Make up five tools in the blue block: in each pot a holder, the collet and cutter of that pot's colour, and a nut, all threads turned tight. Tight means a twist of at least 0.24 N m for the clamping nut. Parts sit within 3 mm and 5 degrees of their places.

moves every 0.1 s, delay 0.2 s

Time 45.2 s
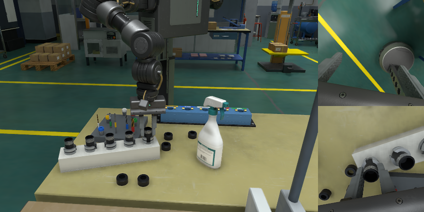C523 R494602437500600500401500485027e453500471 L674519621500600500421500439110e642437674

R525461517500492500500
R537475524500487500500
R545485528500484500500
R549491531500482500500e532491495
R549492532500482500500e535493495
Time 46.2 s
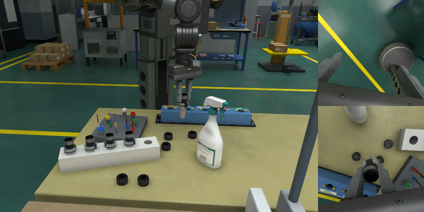C523 R529582460500600499417500445027e476488469 L674518621500600500421500439110e642436674

R548499532500483500500
R548499532500483500500
R548499532500482499500
R548500532500482499500e548498514
R547499531500482500500e550497518
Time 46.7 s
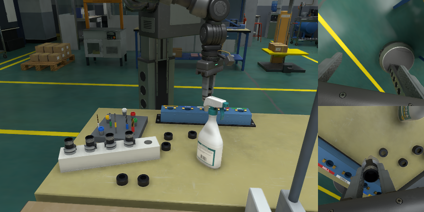C523 R553582476500600499437499422027e501489472 L674518621500600500421500439110e642436674

R547499530500483500500e550498521
R547499531500483500500e548501523
R545500530500483500500e544501524
R541500527500482499500e540500525
R534503522500482499500
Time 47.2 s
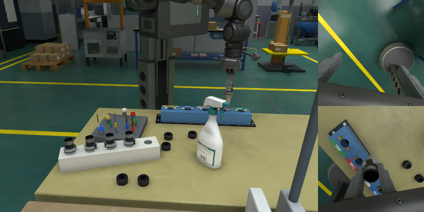C523 R577583492500600500464500407027e525489483 L675518621500600500421500439110e642436674

R525506516500483500500
R515507510500487500500
R507506505500492500500
R501503501
hold
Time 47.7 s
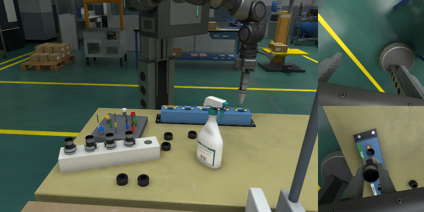C523 R591586501500600500491500400027e537491491 L675519621500600500421500439110e642436674

R499498500
hold
hold
hold
hold
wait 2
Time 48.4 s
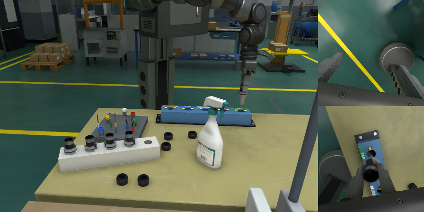C523 R591587501500600500492500400027e537491491 L675518621500600500421500439110e642436674

R499502500
R499507499
R499517499
R500523500
R499528501
R500526500
R499522501
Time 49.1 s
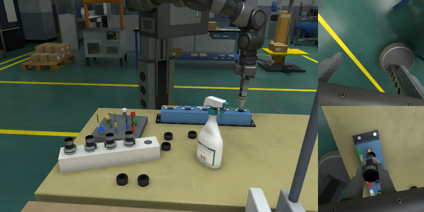C523 R591594500500600500492500400027e538496491 L674518621500600500421500439110e642436674

R500516501500500499500
R499510500
R500506500
hold
R499500500
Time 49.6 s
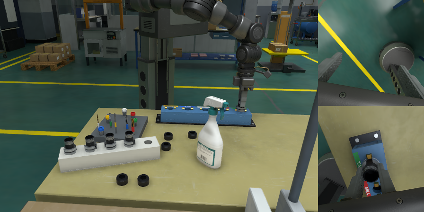C523 R591605500500600500492500400027e539504492 L675518621500600500421500439110e642436674

hold
hold
R499501500500500500513
hold
hold
hold
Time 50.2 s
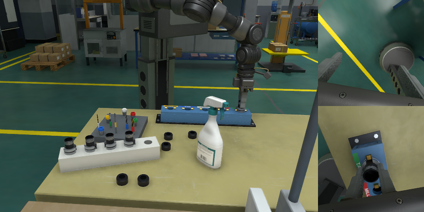C523 R591606500501600500492500400032e539505492 L674518621500600500421500439110e642436674

hold
hold
R500497501
R500491501
R500484500
R500478499
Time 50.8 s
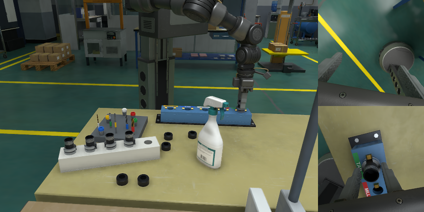C523 R591605501500600500492500400040e539504492 L674519621500600500421500439110e642436674

R494474497
R485471491500501500500
R472475483500503500500
R458484475500504501500
R451492471501504501500e456489473
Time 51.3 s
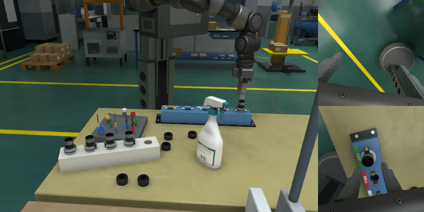C523 R586592497501600499491499400040e532494487 L675519621500600500421500439110e642436674

R448496470501504500500e451489474
R449496470500504500500e450491477
R448497470500505500500e449494480
R449497469500505500500
R449498470500505500500
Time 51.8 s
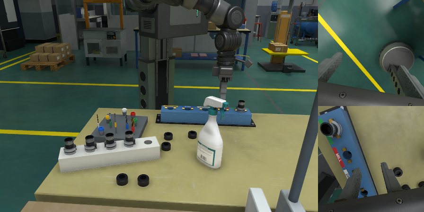C523 R560589482501600500483500401040e507490474 L675519621500600500421500439110e642437674

R448499470500504501500
R449499470500504501500
R449500470500504500500
R450500470500505500500
R448500470500505500500
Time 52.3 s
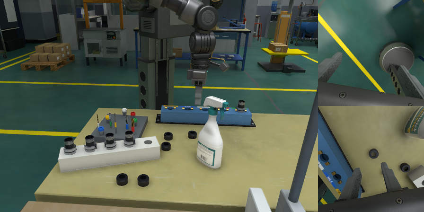C523 R535589467501600500476500403040e481489469 L674518621500600500421500439110e642436674

R449500470500505500500
R448500469500504500500
R449501469500504501500
R448502470500504501500
R449504471500505500500
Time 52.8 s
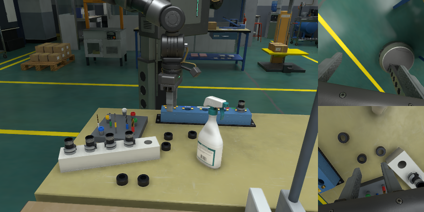C523 R509589451501600500468500405040e458490470 L674518621500600500421500439110e642436674

R451505471500505500500
R452507471500505500500e473513507
R459508476499504501500e479515506
R466511481499504501500e487512504
R479511487500504500500
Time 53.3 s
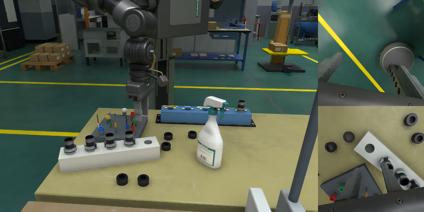C523 R484592437501600500460501408040e444495474 L674518621500600500421500439110e642436674

R488510492500503500500
R495509497
hold
hold
hold
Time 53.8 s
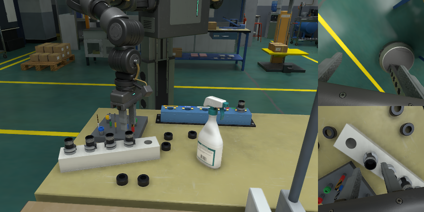C523 R478596434500600500457500410040e443498474 L674519621500600500421500439110e642436674

R501505500
R501511501
R501520501
R500524500
R500521500
R500514500
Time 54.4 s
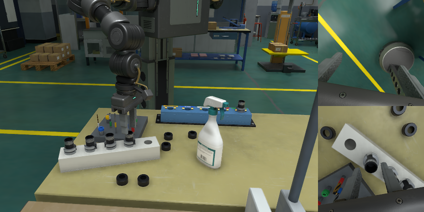C523 R479602434500600500457500410040e445501473 L674518621500600500421500439110e642436674

R500506500
hold
R500500500
R500500500500500500477
hold
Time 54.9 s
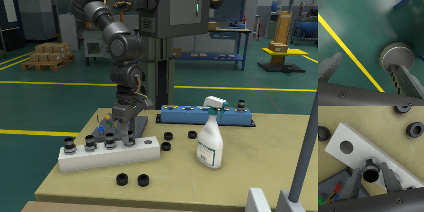C523 R479607434500600500457500410040e446503473 L674518621500600500421500439110e642436674

hold
hold
hold
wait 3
R500490500
R500478500
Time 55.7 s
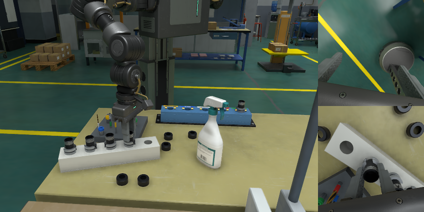C523 R479607434500600500457500410027e446503473 L674518621500600500421500439110e642436674

R501463500
R503453503
R513454510
R525463518500498500500e500480501
R537478526500496500500e511488497
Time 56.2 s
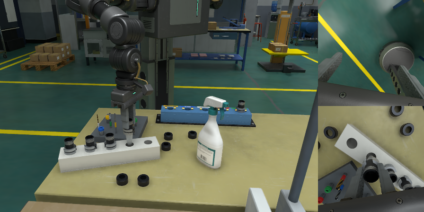C523 R480591435500600500457500410027e441495475 L674518621500600500421500439110e642436674

R544489531500495500500e516491495
R548495534500495500500
R548497535500495500500
R547497534500495500500
R546497534500495499500
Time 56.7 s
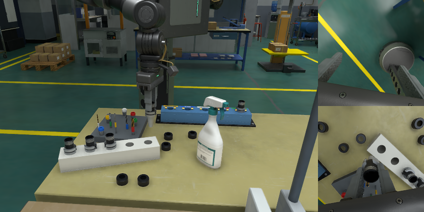C523 R501585450500600499464499407027e450491472 L674518621500600500421500439110e642436674

R546497533500495499500
R546497534500495500500e541496494
R546497534501495500500e546496496
R547496534500495500500e547495498
R547496534500495500500
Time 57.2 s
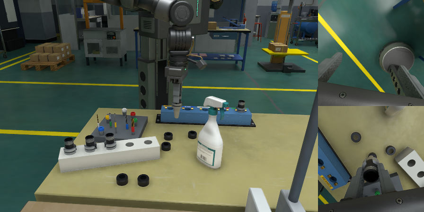C523 R524585467500600500472500404027e469491469 L674518621500600500421500439110e642436674

R545496533500495500500
R545497533501495500500
R545497534500495500500
R546497534500496500500
R546496533500496499500
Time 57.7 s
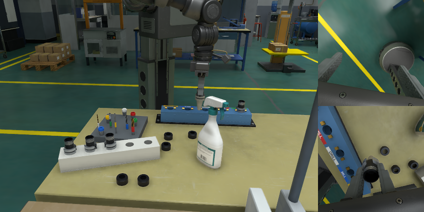C523 R548584484500600500481500402027e494491470 L674518621500600500421500439110e642437674

R543497532500495499500e546497515
R540498529500495499500
R532502523500495500500
R525505519500495500500
R514507511500496500500
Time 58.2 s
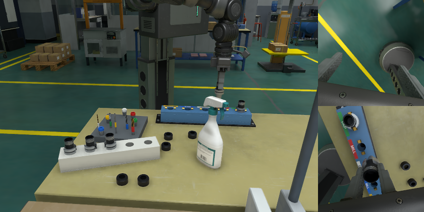C523 R569584499500600500489500401027e517491478 L675519621500600500421500439110e642436674

R506506505
R501503501
hold
R500498500
hold
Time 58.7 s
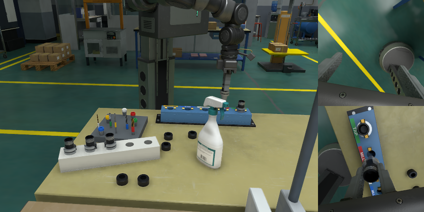C523 R572587502500600500492500400027e521493480 L674518621500600500421500439110e642436674

hold
hold
R499502500500499500500
R499507501
R499517501500499500500
R500524500
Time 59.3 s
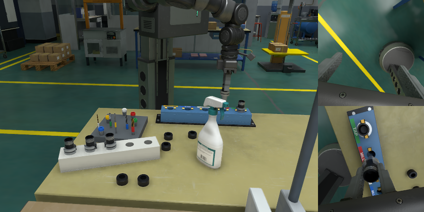C523 R573588502500600500493500400027e522495480 L674518621500600500421500439110e642436674

R499528500
R499526500
R499522501
R500517501
R500511501
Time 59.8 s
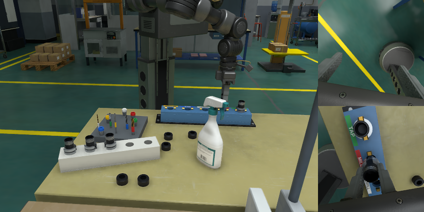C523 R572601502500600500494500400027e523504481 L675519621500600500421500439110e642436674

R500506500
R500502500
hold
hold
hold
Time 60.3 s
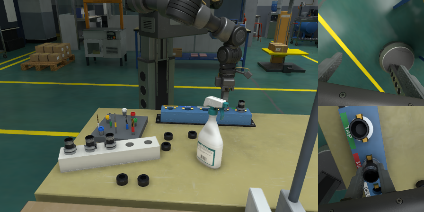C523 R572606502500600500494500400027e523507481 L674518621500600500421500439110e642436674

R500502500500500500513
hold
hold
hold
R499497500
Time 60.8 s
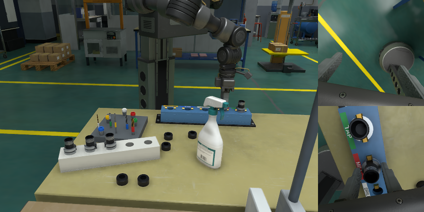C523 R573606502500600500494500400040e523507481 L674519621500600500421500439110e642436674

R499491500
R499484500
R500478500
R495474497500503500500
R486471491500509500500
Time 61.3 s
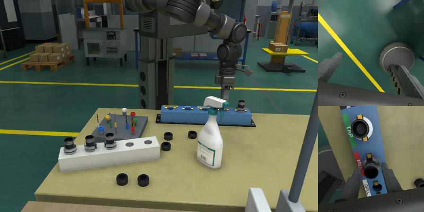C523 R572601502500600500494500400040e523503481 L674518621500600500421500439110e642436674

R472475482500517500500e469481485
R460483474500524500500e458486482
R452492469500528500500
R450496467500529501500
R450497467500530501500
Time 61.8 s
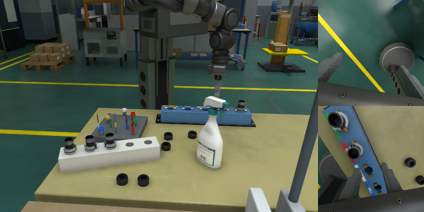C523 R558590492501600500463500407040e506496473 L674519621500600500421500439110e642436674

R452497468500529500500
R450497468500529500500
R450497467500529500500
R450498467500529500500e448498500
R450499467500530500500e450498503
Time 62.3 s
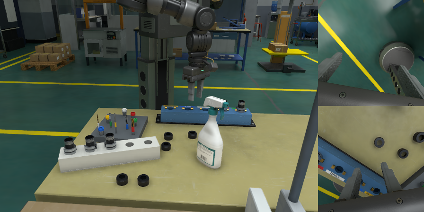C523 R533589476500600500422500437040e478496468 L674518621500600500421500439110e642436674

R451500468500529500500e452499505
R450501468500529500500
R451501467500529500500
R450503468500529501500
R450503467500529501500
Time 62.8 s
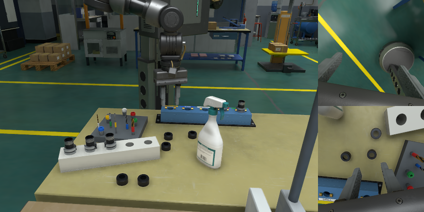C523 R508589459501600500401501484040e453497471 L674518621500600500421500439110e642436674

R451504468500529500500
R451503468500529500500
R450503467499530500500
R452503468499529500500e483501508 Le500500499
R454504470500529500500
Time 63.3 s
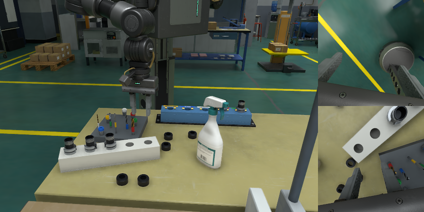C523 R483591443500600500406500534040e438499476 L674518621500600500421500439110e642436674

R461505473500529501500
R467508478500530501500
R478510485499525501500
R487510492499517500500
R495507497499509500500
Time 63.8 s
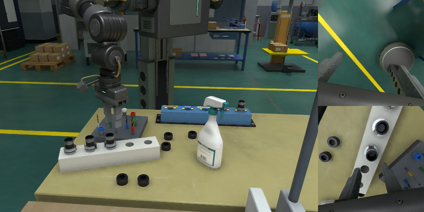C523 R464594430500600500434500575040e434501478 L674518621500600500421500439110e642436674

R499503499
hold
hold
hold
hold
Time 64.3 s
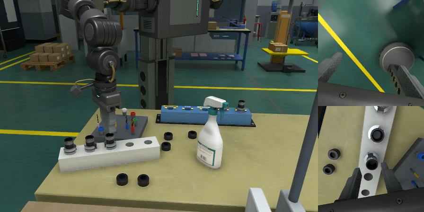C523 R463596430500600499440500580040e434502478 L674518621500600500421500439110e642436674

R501500500
hold
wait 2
R499504502
R498508502
R498514502
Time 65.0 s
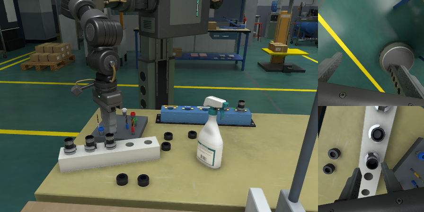C523 R463596430500600499440500580040e434502478 L674518621500600500421500439110e642436674

R500518500
R500520500501500500500
R500518500
R500513500
R501508500
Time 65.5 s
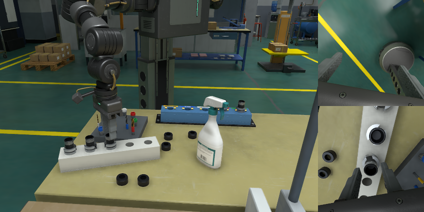C523 R463604430500600500440500580040e436506477 L674518621500600500421500439110e642436674

R500503500
hold
hold
R500500500500500500477
hold
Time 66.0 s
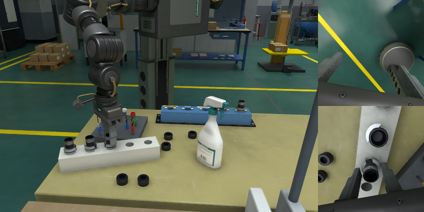C523 R463607430500600500440500580040e437508477 L674518621500600500421500439110e642436674

hold
hold
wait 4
R500490500
R500478500
R500464500
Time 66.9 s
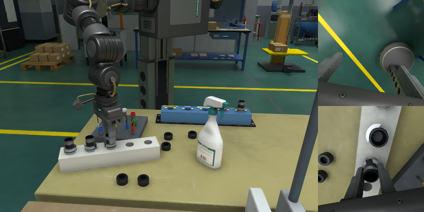C523 R463607430500600500440500580027e437507477 L674518621500600500421500439110e642436674

R503455503499499500500e489477503
R513455510499494500500
R525463520500486500500
R535479529501477500500
R542490533500471500500e506491498
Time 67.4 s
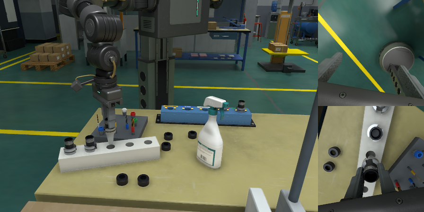C523 R466589432500600500436500577027e432498478 L674518621500600500421500439110e642436674

R545496536500468500500e512491495
R545496536500468500500e516492493
R546496537501468500500e520493491
R546496537501468500500e526494489
R546498537501468500500e528496488
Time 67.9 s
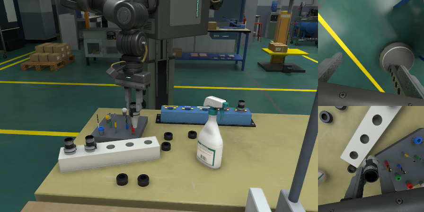C523 R486585449499600500407500536027e438495476 L674518621500600500421500439110e641437674

R546498536500468499500e532495489
R545498536500468499500
R544496536500468500500
R544496536500468500500
R544497537501468500500
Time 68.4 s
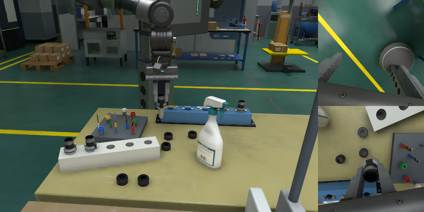C523 R509585467500600500402500481027e456493470 L674519621500600500421500439110e642436674

R544497536501468500500e551494496
R545497536500468500500e553494498
R544497536500469500500e555496502
R544496536500469500500e555498505
R543497534500468499500e553496508
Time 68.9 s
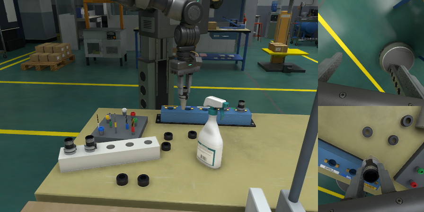C523 R529584484499600500424500435027e477491468 L674519621500600500421500439110e642436674

R539498531500468499500e550497511
R531502526501469500500e540500510
R523505520501470500500e531503509
R514507512500477500500e520505506
R506507505500486499500e509503503
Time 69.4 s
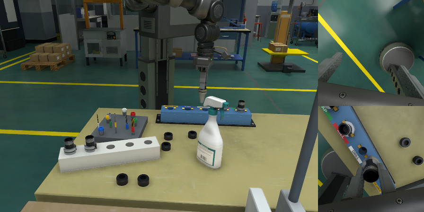C523 R551585501499600500475500403027e505491473 L675519621500600500421500439110e642436674

R501504502500494500500
R500500500500498500500
hold
hold
R499502500
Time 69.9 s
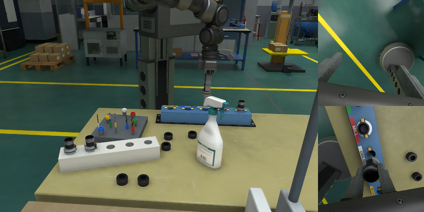C523 R554588503500600500493500400027e508492474 L674518621500600500421500439110e642436674

R499507500500500499500
R499516500
R500523500
R500527500
R499526500
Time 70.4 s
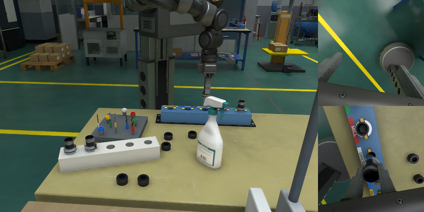C523 R553594503500600500493500400027e508497474 L674518621500600500421500439110e642436674

R500521501
R500516501
R500510501
R499506500
R500502500
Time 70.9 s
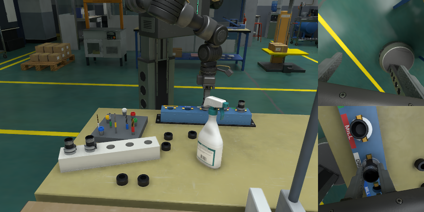C523 R553605503500600500493500400027e509506474 L674518621500600500421500439110e642436674

hold
hold
hold
R500501500500500500513
hold
hold
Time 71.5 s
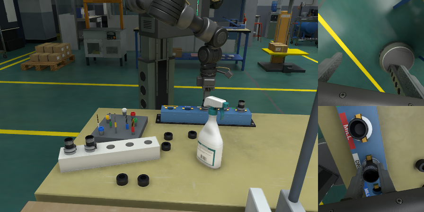C523 R553606503500600500493500400027e509506474 L674518621500600500421500439110e642436674

hold
R499497500
R499492500
R500484500
R500478501
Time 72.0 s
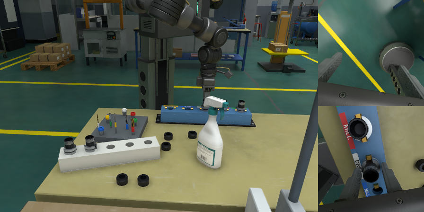C523 R553605503500600500493500400040e509505474 L674518621500600500421500439110e642436674

R495473497
R486472490500501500500
R472477480
R460487472500502500500e452486488
R453496466e444491489
